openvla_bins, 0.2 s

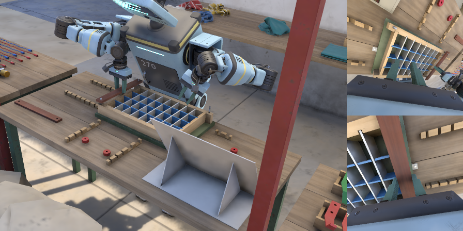R -269 -134 1916, -5 86 51, -81 -33 48, 35. L 48 -71 1595, -40 63 67, -81 -58 6, 30. Base. Camera 960, 5 -86 -51

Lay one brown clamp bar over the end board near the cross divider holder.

128 132 130 128 128 128 59 128 128 128 128 128 128 70 128 128 128
